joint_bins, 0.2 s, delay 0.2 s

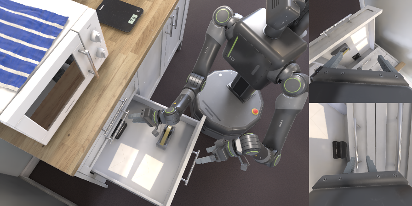R joints 52 -18 63 -62 -79 -27, 737 -110 225, 67 -60 -44, 26 -36 89, 34. L joints 36 33 119 50 -100 124, 579 235 285, 61 -35 -71, 78 11 62, 110. Torso joints 397. Camera 883 271 1276, -25 -34 -91, -82 57 1

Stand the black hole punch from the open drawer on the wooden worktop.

128 128 127 128 128 129 78 127 128 128 128 128 128 255 115
